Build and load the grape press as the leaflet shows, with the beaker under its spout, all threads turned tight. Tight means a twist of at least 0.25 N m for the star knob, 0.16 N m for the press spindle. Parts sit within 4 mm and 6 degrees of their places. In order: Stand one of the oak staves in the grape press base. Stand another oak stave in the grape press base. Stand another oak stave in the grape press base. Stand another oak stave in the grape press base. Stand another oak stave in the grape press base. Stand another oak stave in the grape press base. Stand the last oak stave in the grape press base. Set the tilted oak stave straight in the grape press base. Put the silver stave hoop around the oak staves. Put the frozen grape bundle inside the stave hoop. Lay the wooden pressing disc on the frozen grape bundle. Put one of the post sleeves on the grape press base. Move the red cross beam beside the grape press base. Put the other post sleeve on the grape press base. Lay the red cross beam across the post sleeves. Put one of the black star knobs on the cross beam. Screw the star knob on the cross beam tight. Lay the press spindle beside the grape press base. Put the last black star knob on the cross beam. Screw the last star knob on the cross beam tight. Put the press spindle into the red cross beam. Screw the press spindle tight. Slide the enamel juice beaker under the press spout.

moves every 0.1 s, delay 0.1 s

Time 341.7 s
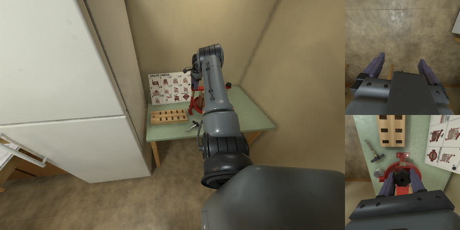C546 R541628450499600500478500598040e535543369 L448692193500600500508500600094e533657172 E415546

R499500501499551499500
R499500502500551499500
R499500502500551500500
R499500502500548500500
R499500502500530500500
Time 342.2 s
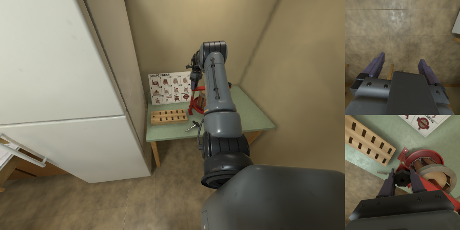C546 R541628450500600499568501573040e536540367 L448692193500600500508500600094e533657172 E415546

hold
R500500503501501500500
hold
hold
R499500503501521500500
R499500503501543499500
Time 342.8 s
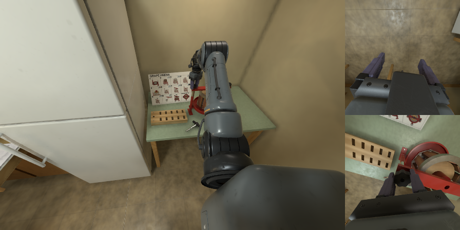C546 R541628450500600499583501556040e537539367 L448692193500600500508500600094e533657172 E415546

R499500503501550499500
R500500503501551499500
R500500503500551499500
R500500503500551499500
R500500503500551499500
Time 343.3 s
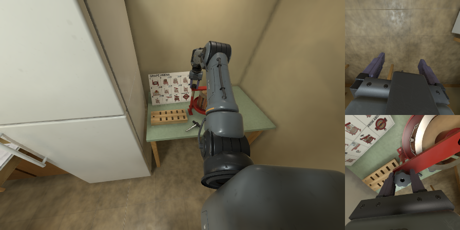C546 R541628450499600499594500465040e539540367 L448692193500600500508500600094e533657172 E415546

R500500503500551499500
R500500503500551498500
R500500503500551499500
R501500503500551499500
R501500503500551499500
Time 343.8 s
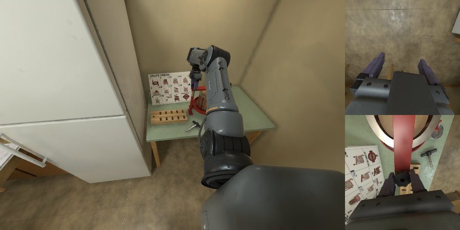C546 R541628450500600499524499403040e540545369 L448692193500600500508500600094e533657172 E415546

R500500503500551499500
R500500502500551500500
R501500502500551500500
R501500502500551500500
R500500502500551500500
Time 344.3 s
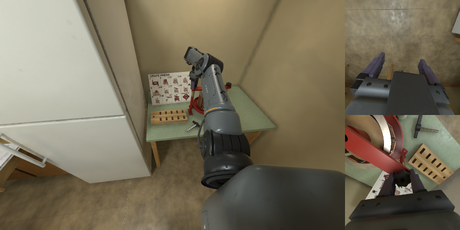C546 R541628450500600499433499426040e537554372 L448692193500600500508500600094e533657172 E415546

R500500502500552499500
R500500502500551499500
R500500502500551499500
R500500502500551499500
R500500502500551499500
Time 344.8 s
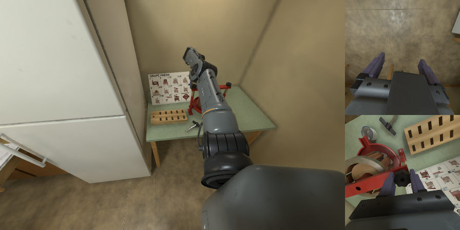C546 R541628450500600499401500514040e533560373 L448692193500600500508500600094e533657172 E415546

R500500502500551499500
R500500502500548499510
R500500502500530499500
hold
hold
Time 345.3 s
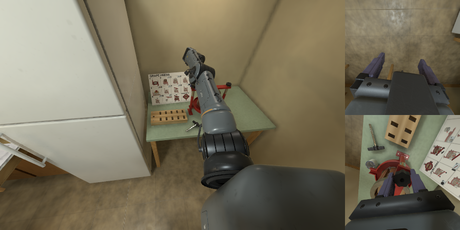C546 R541628451500600499438500578049e531563373 L448692193500600500508500600094e533657172 E415546

hold
hold
hold
R500499500500479500500
R500499500500457501500
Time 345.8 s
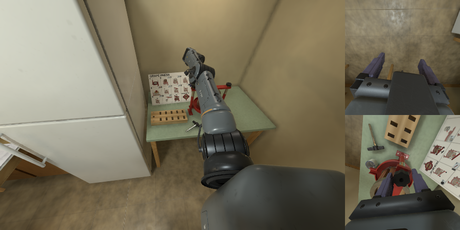C546 R541628451500600499434501575050e531563373 L448692193500600500508500600094e533657172 E415546

R500500500500449501500
R500501500501449500500
R500500500501449500500
R500500500500448501500
R500500500500448501500
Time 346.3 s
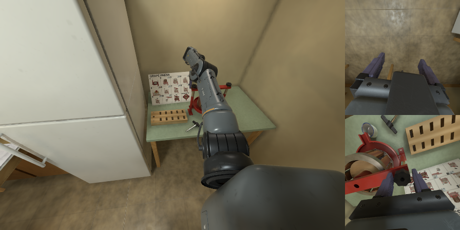C546 R541628451500600500401500489050e533560373 L448692193500600500508500600094e533657172 E415546

R499500500500449500500
R499500500500449500500e508484497
R500500499500449500500
R501499500501449501500
R500500500500449501500
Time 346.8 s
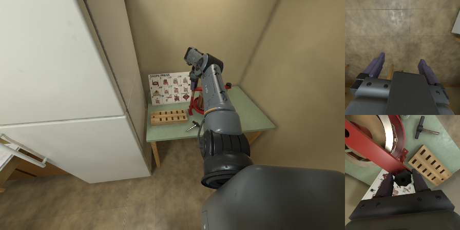C546 R541629451500600499454499411050e537554372 L448692193500600500508500600094e533657172 E415546

R500500500500449500500
R500500500501449500500
R500500500501449501500
R500499500500453501500
R500499500500471500500
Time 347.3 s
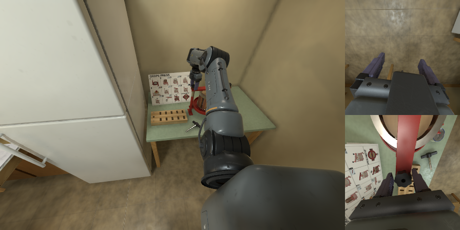C546 R541629451500600499547500412050e540546369 L448692193500600500508500600094e533657171 E415546

hold
hold
hold
R500500500500479500500
R500500500500457501500
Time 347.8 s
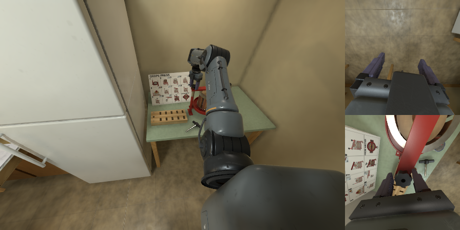C546 R541629451500600499564500423050e540545369 L448692193500600500508500600094e533657171 E415546

R500500500500449501500
R500500500500449501500
R500500500501449500500
R501500500501449500500
R500500500500450501500
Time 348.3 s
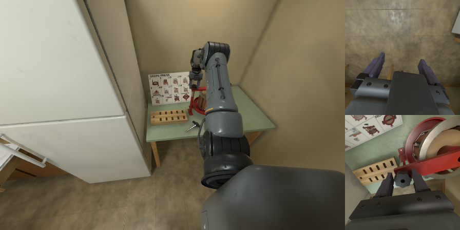C546 R541629451500600500600500509050e538541367 L448692193500600500508500600094e533657171 E415546

R500500500500449501500
R501500500500449501500
R500500500500450501500
R500500500500449501500
R500500500500449501500
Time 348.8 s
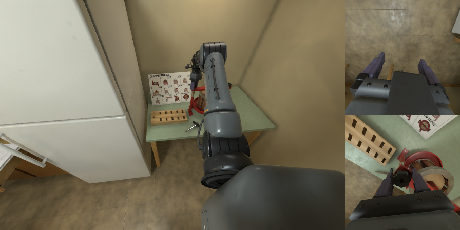C546 R541629451500600499548501588050e536540367 L448692193500600500508500600094e533657171 E415546

R500500500500450501500
R500500500500449501500
R500500500500449500500
R500500500500450500500
R500500500500449501500
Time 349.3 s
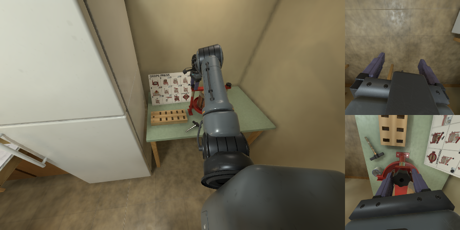C546 R541628451500600499455501589050e535544369 L448692193500600500508500600094e533657171 E415546

R501500500500449501500
R501500500500450501500
R500500500500450501500
R500501500500449500500
R500501500500449500500
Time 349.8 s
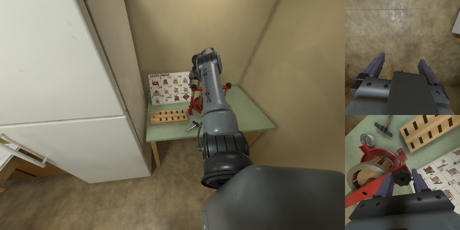C546 R541628451500600500401500513050e536551371 L448692193500600500508500600094e533657171 E415546

R500500499499449501500
R500500499499453501500
R500501500500471500500
R499500500500490500500
hold
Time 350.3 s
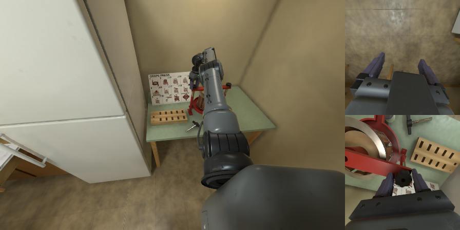C546 R541629451500600499419500442050e541559372 L448692193500600500508500600094e533657172 E415546

R500500500500500500486
hold
hold
hold
hold
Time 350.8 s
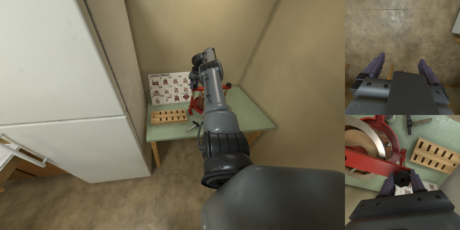C546 R541629450500600499419499441041e541559372 L448692193500600500508500600094e533657171 E415546

hold
R501499501500501500494
hold
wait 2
R501499501500522500500
R501499501500543499500
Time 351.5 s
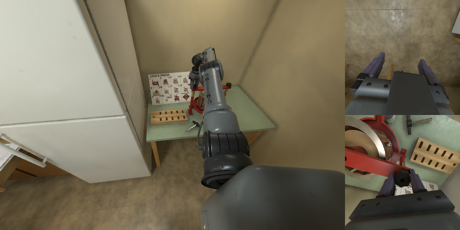C546 R541629451500600499419499442040e541559372 L448692193500600500508500600094e533657172 E415546

R501499501500551499500
R501499501500552499500
R501499501500552499500
R501499501500552499500
R501499501500552498500
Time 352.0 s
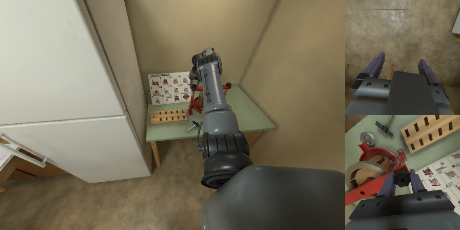C546 R541629451499600499404499527040e537552371 L448692193500600500508500600094e533657172 E415546

R501499501500552498500
R500499501499552499500
R500499501499552499500
R500499501499552499500
R500499501499552499500
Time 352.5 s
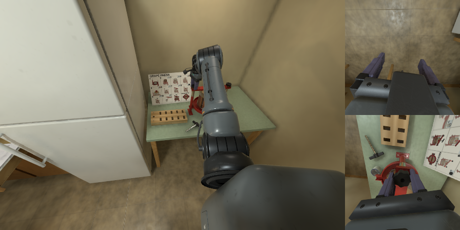C546 R541629451499600500468500595040e535544369 L448692193500600500508500600094e533657172 E415546

R500499501499552499500
R500499502499552499500
R500499502499552500500
R499499502500549500500
R499499502500531500500
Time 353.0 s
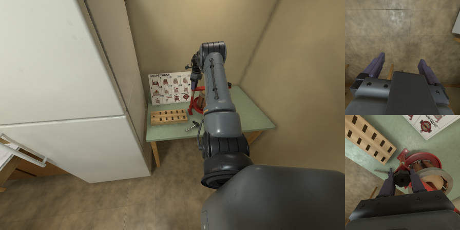C546 R541629450500600499561500579040e536540367 L448692193500600500508500600094e533657172 E415546

hold
hold
R500499502500522500500
R500499502500544500500
R500499502500551500500
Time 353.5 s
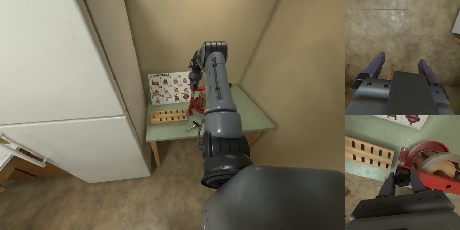C546 R541629450500600499587501549040e537540367 L448692193500600500508500600094e533657172 E415546

R500499503500552499500
R500499503500552499500
R500499503500552499500
R500500503500551499500
R500500503500552499500
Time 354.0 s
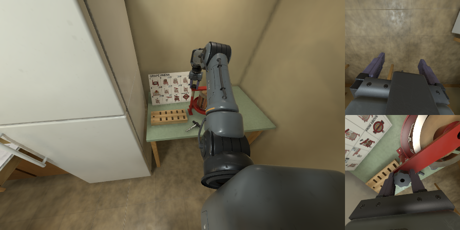C546 R541629450499600499585500448040e540542368 L448692193500600500508500600094e533657172 E415546

R500500503500552499500
R500499503500552499500
R500499503499552499500
R500499502499552499500
R500499502499551499500
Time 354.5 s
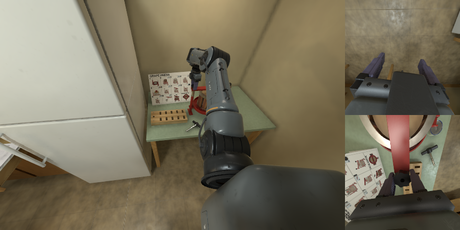C546 R541629450499600500514500401040e540547370 L448692193500600500508500600094e533657172 E415546

R500500502499552499500
R500500502500552500500
R500500502500552500500
R500500502500552500500
R500500502500552500500
